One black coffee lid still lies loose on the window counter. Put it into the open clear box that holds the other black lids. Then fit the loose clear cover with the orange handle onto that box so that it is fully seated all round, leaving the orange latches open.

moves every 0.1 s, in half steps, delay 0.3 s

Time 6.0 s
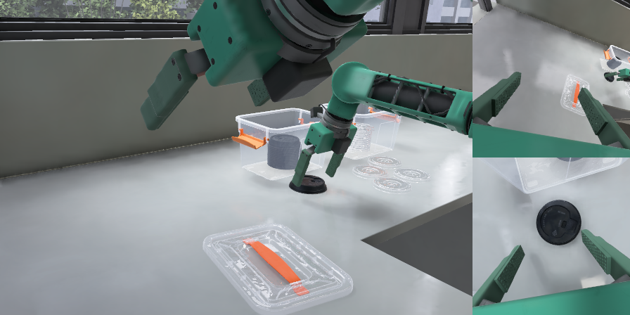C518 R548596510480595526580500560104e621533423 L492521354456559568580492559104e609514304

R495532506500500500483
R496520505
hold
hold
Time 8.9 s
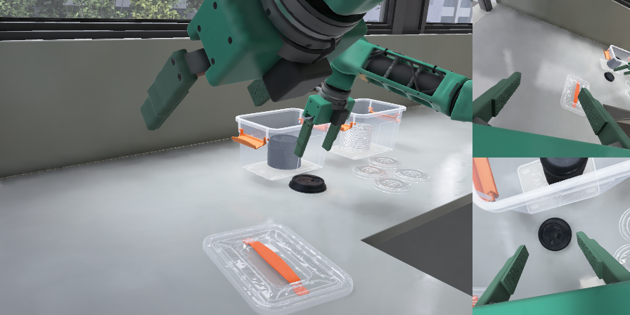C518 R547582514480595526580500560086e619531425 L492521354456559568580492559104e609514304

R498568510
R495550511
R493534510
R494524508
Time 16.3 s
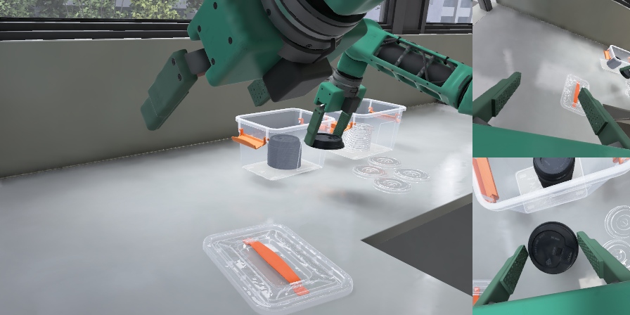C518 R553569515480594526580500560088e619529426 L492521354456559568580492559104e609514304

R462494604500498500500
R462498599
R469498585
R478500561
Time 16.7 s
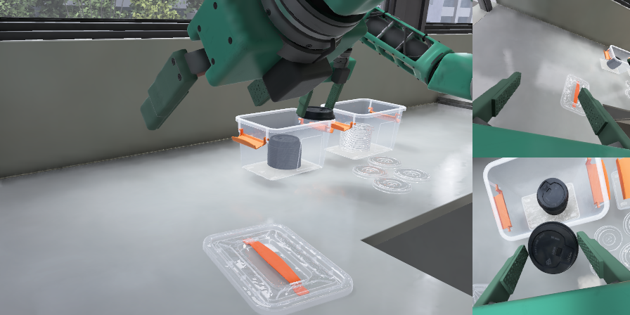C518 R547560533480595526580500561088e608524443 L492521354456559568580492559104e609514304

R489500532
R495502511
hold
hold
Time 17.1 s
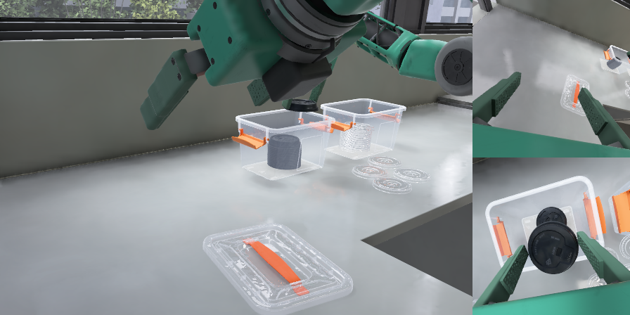C518 R541560548480595525579500561088e602519454 L492521354456559568580492559104e609514304

hold
R488510516
R475524530
R468546540
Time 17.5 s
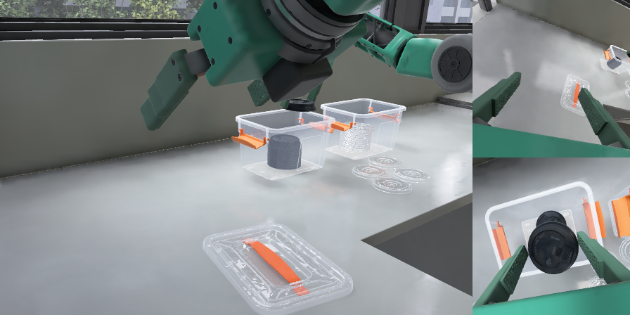C518 R541560549480595526579500561088e602519454 L492521354456559568580492559104e609514304

R471564537
R483582523
R492580507
R500568500
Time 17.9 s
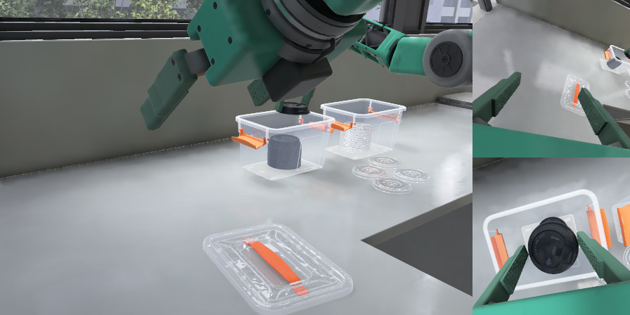C518 R536567555480595525579500561088e598517460 L492521354456559568580492559104e609514304

R502550501
R501534503
R500528500502500501512
R500518500
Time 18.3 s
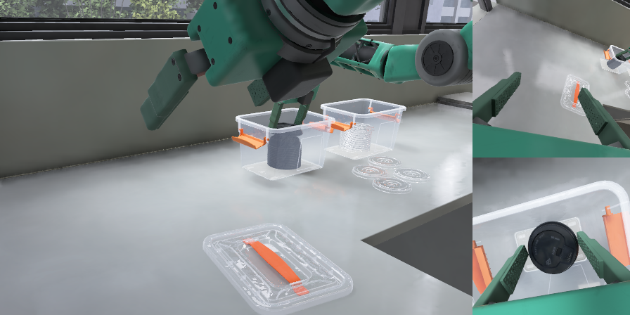C518 R534582557480595525579500561088e597518461 L492521354456559568580492559104e609514304

hold
R500502500
hold
hold
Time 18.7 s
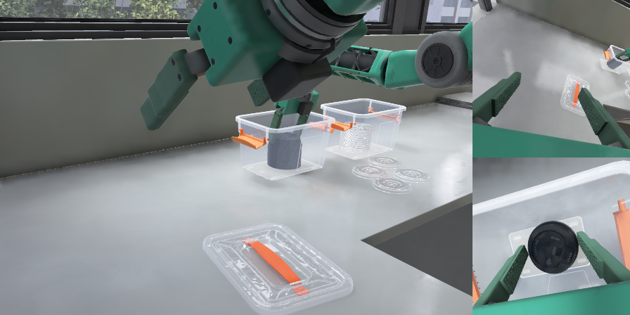C518 R534586557480594526579500561088e598519461 L492521354456559568580492559104e609514304

R500498500
hold
hold
hold
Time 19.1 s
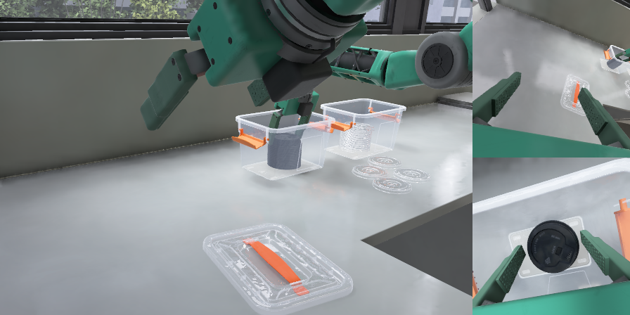C518 R534587557480594526579500561100e598519461 L492521354456559568580492559104e609514304

R502474505
R504444506500500500460
R503410499500502500460
R501404478498502499460
R494426438500502500500
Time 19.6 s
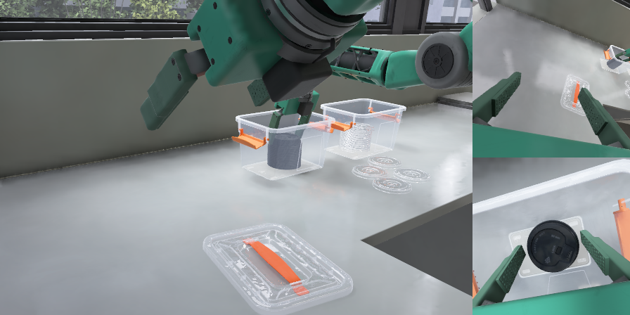C518 R535583557480594526579500561100e598518461 L492521354456559568580492559104e609514304

R489460400500502500460e521532431
R486490374498504499460e527540418
R484500373498504499460e530534421
R482500373500504500466
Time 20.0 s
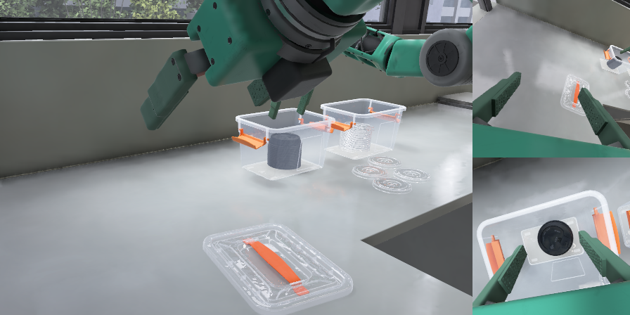C518 R534566550480594527580500560086e601520452 L492521355456559568580492559104e609515304

R483504371500504500500
R485504372500504500500
R482502373500504500500
R482502373500504500500
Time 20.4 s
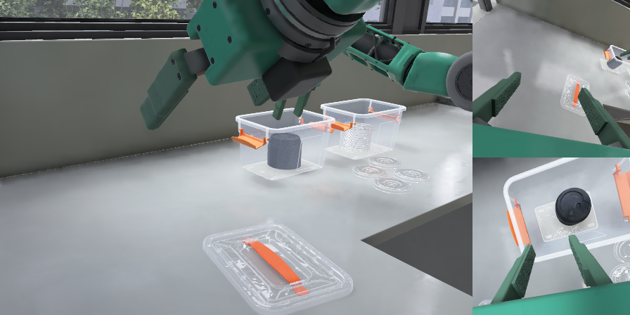C518 R531565524480594528582500557050e608526436 L492521354456559568580492559104e609515304

R482504373498504499500
R484504373498506499500
R483502371500506500500
R485504372
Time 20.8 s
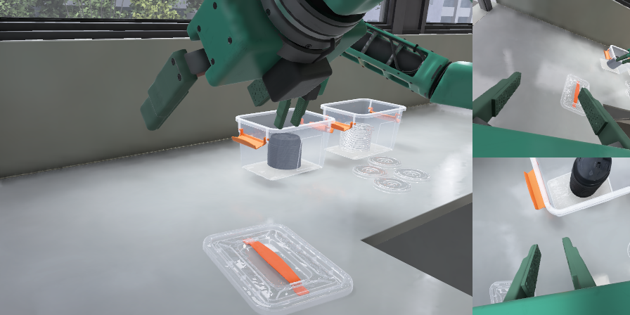C518 R528565498481593530584500555038e616528425 L492521354456559568580492559104e609515304

R485506372500504500500
R484512373
R483522375500504500500
R484536378499504502500
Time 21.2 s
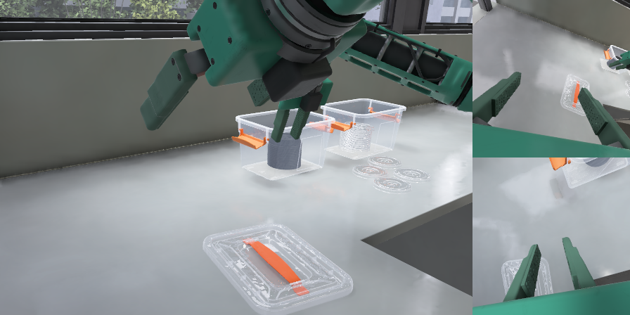C518 R525566472482593531585499552038e623527421 L492521354456559568580492559104e609515304

R486550383499506502500e503510504 Le500498500
R489568391
R488580402500504500500
R489590415500504500500
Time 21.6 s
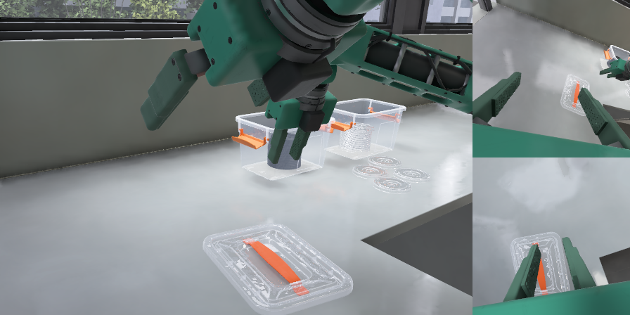C518 R521571447482593532587500549038e626528421 L492521354456559568580492559104e609514304

R491590430499504502500
R494576446499504502500
R495554463
R496528480
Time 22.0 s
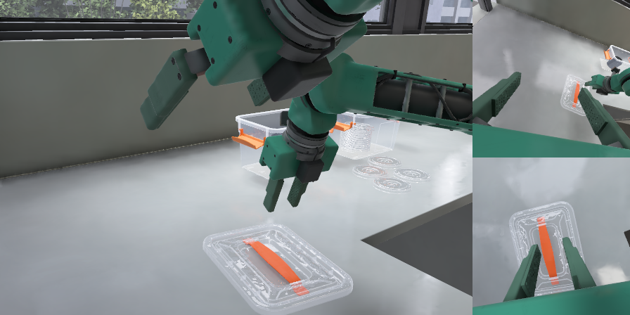C518 R519587428484593534589499546038e623530421 L492521354456559568580492559104e609514304

hold
hold
hold
R497514505
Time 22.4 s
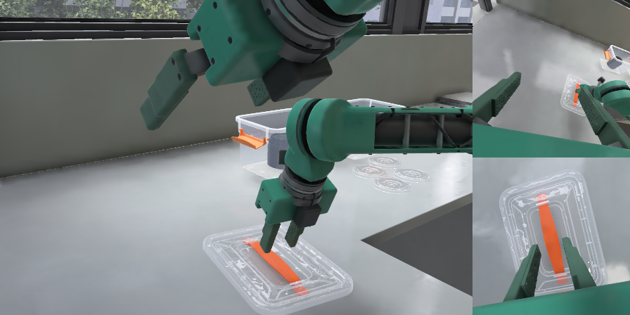C518 R518597422483593534590500545038e621531421 L492521354456559568580492559104e609514304

R498528510
R497532512
R496526509
R494524508
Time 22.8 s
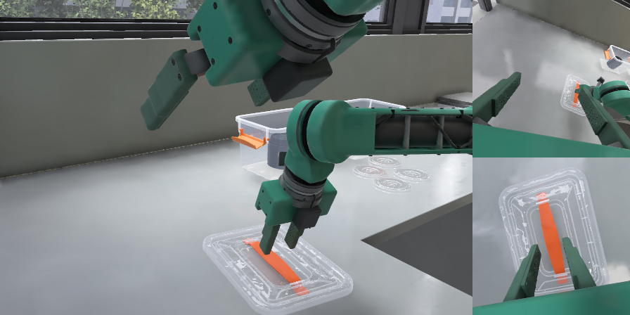C518 R518599422483593534590500545038e621531421 L492521354456559568580492559104e609514304

R496522509500500500481
R499514506
R499506502
hold
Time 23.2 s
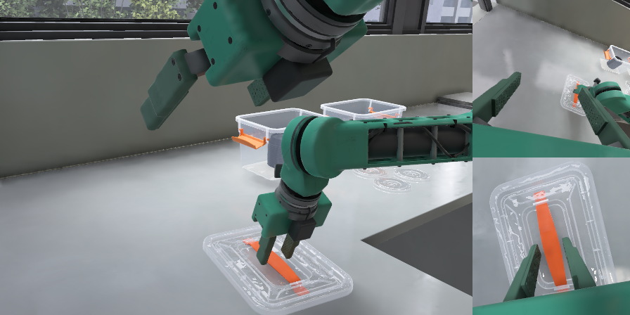C518 R517604424483593533590500545038e620532420 L492521354456559568580492559104e609514304

hold
R500500500
hold
hold
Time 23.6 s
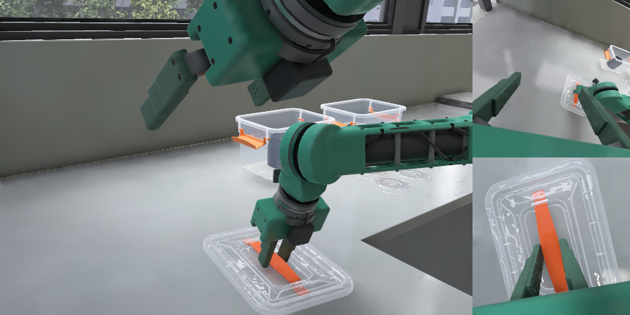C518 R517606425483593533590500545027e619532420 L492521354456559568580492559104e609514304

hold
hold
R500474504
R502446514500504500500
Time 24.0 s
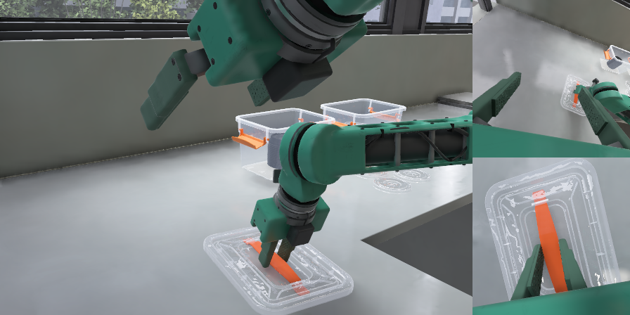C518 R517606425483593533589500545026e619532420 L492521354456559568580492559104e609514304

R506430545500516500500
R512428578500528500500
R516430602501534498500
R517432610503536499500
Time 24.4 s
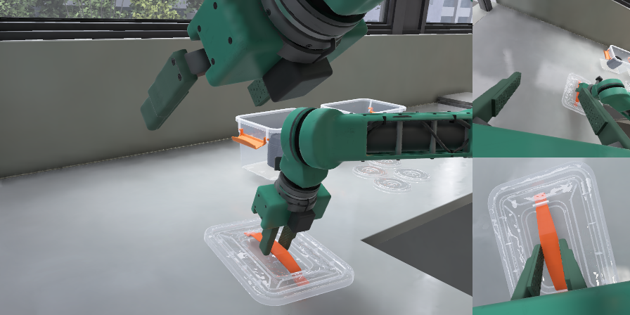C518 R518597428484593534591500541026e621531421 L492521354456559568580492559104e609514304

R516434611503536499500
R517432610500536500500
R516432611500538500500
R518434612502538501500
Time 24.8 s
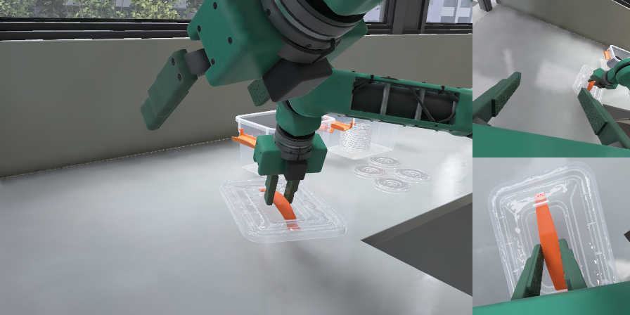C518 R521583450493593537599500517026e619529421 L492521354456559568580492559104e609514304

R518440612503536499500
R517446614501538498500
R517456620501538498500
R518466623502538501500
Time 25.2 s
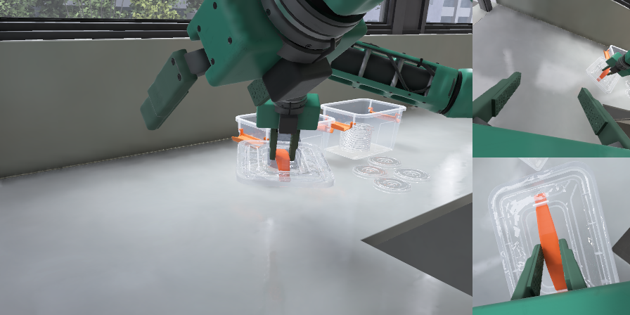C518 R525570473503593537600500491026e613526424 L492521354456559568580492559104e609514304

R519476624502538501500
R519486624502538501500
R518496623500536500500
R518504626500536500500
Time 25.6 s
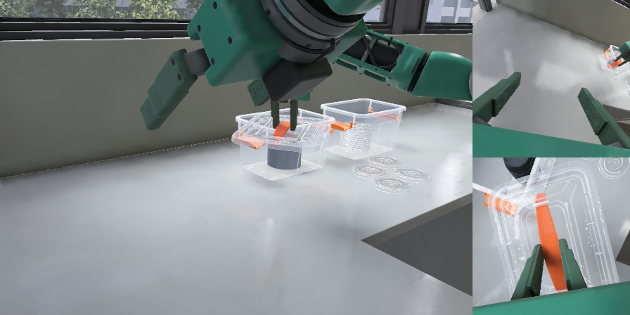C518 R528562498513593535593500464026e602521432 L492521354456559568580492559104e609514304

R517508625502536501500
R517512625502536501500
R515510620502534501500
R514510612502532501500
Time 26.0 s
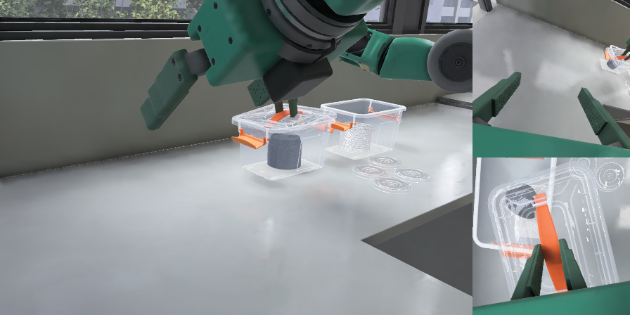C518 R533563524523593529580499440026e591515446 L492521354456559568580492559104e609514304

R510508591502526501500
R507508565502518501500
R502506534502510501500
hold
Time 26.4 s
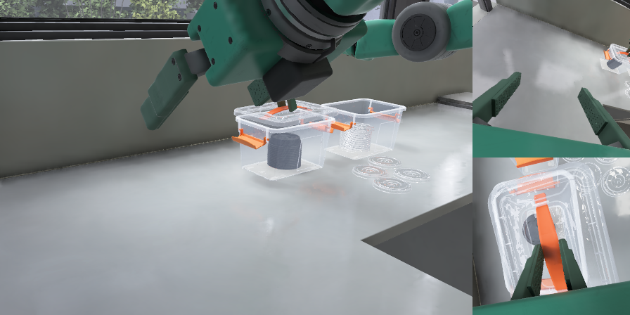C518 R536564546529593524564499424026e583504463 L492521354456559568580492559104e609514304

hold
hold
hold
hold
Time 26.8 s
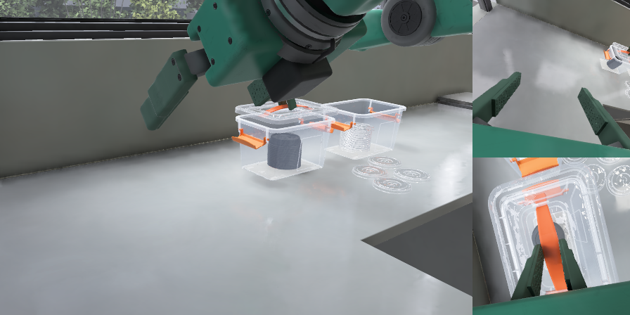C518 R536565551530593523561500421026e581502466 L492521354456559568580492559104e609514304

R500512500
R500526500
R500532500
R500528500
R500526500
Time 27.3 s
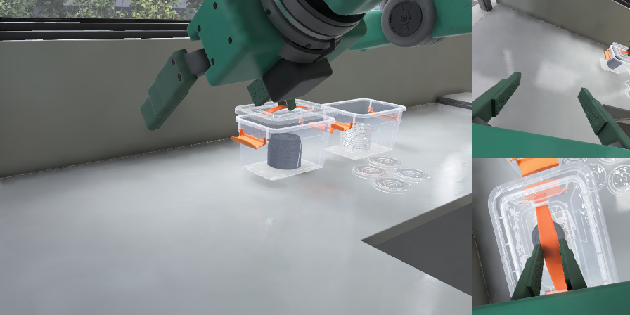C518 R536567551530593523561500421026e581502467 L492521354456559568580492559104e609514304

R500524500
R500516500
hold
hold
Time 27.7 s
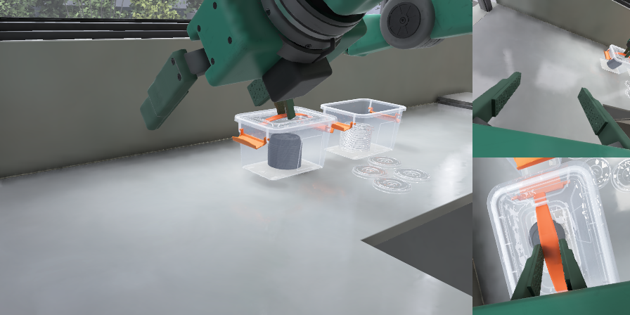C518 R536572551530593523561500421026e580502467 L492521354456559568580492559104e609514304

R504506497
R504502497500500500511
hold
R501500498
hold
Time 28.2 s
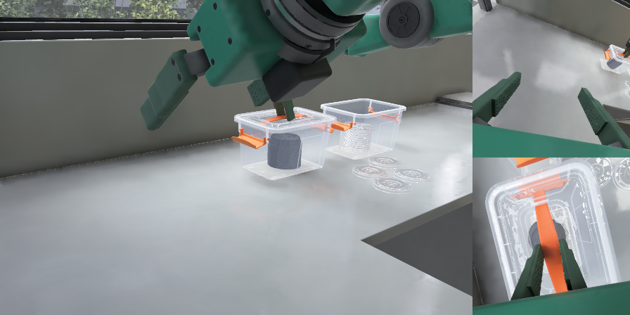C518 R536572551530593523561500421026e581503467 L492521354456559568580492559104e609514304

hold
hold
hold
hold
hold
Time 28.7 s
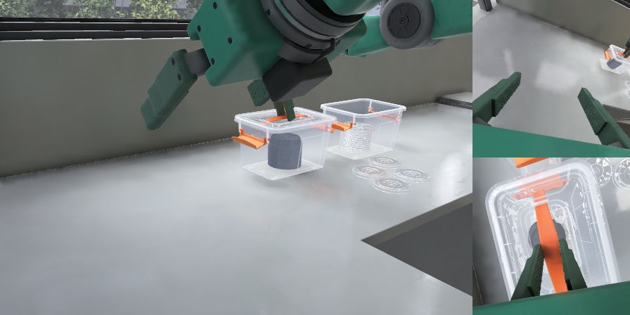C518 R536572551530593523561500421027e581503467 L492521354456559568580492559104e609514304

hold
R501500498
R495484496
R489462490500500500540
R478436485502500501540
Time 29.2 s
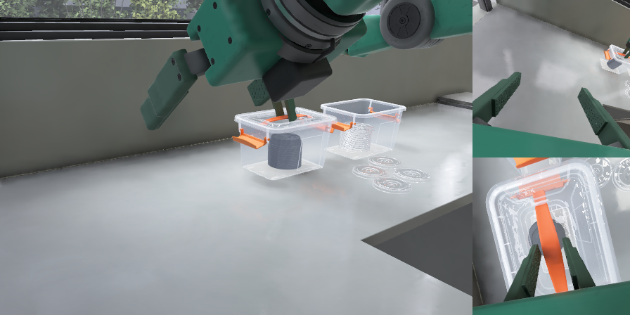C518 R536572551530593523561500421037e581503467 L492521354456559568580492559104e609514304

R475424482500500500540
R474420481500500500540
R475422482500500500540
R481438484498500499539
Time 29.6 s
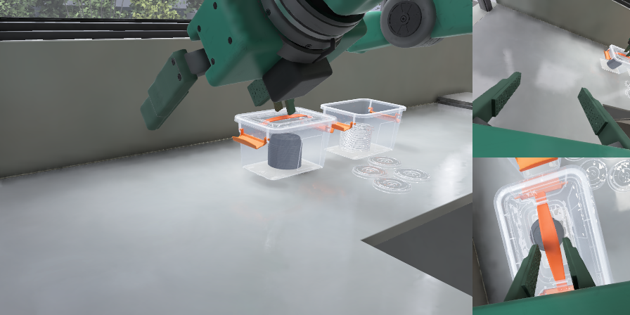C518 R533563548529593524561501421038e580500465 L492521354456559568580492559104e609514304

R486456487
R492478494
hold
hold
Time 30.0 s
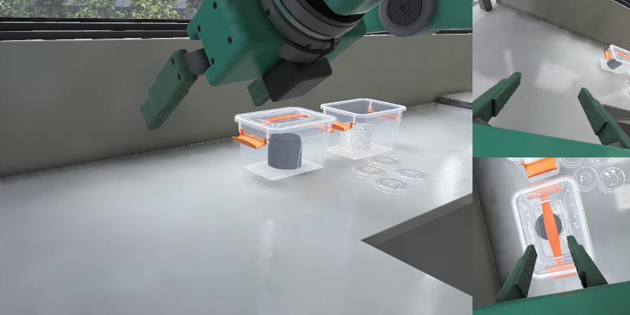C518 R529549545529593523561500421062e578495464 L492521354456559568580492559104e609514304

hold
R500500500
hold
hold
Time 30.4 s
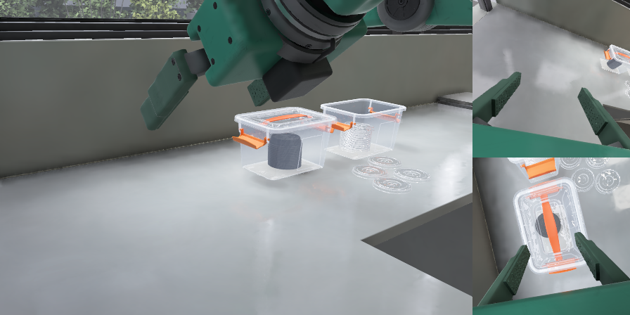C518 R528547544530593523561500421080e577495464 L492521354456559568580492559104e609514304

hold
hold
hold
hold
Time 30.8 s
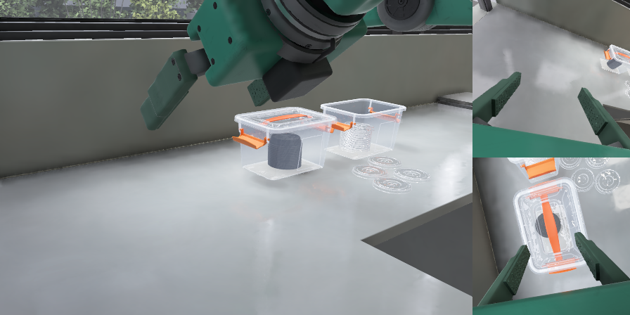C518 R528547544530593523561500421080e577495464 L492521354456559568580492559104e609514304

hold
hold
hold
hold
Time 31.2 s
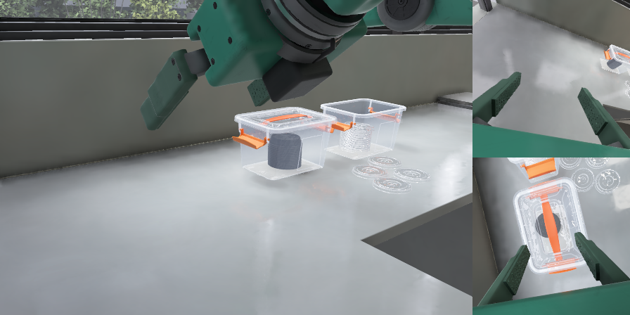C518 R528547544530593523561500421080e577495464 L492521354456559568580492559104e609514304

done
